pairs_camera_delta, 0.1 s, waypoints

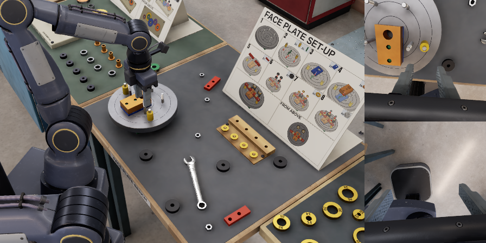R -135 290 754, 1 71 70, -36 66 -66, 110. L -119 -71 1330, 1 71 71, 58 57 -58, 38. Base. Camera 1046, -1 -71 -70

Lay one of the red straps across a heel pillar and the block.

R: position x=+0 y=+0 z=+0 | L: position x=+38 y=+38 z=-25 rotation rx=+0.1 ry=+0.5 rz=+0.2 | base forward=+0 left=+0 turn_left=+0.0
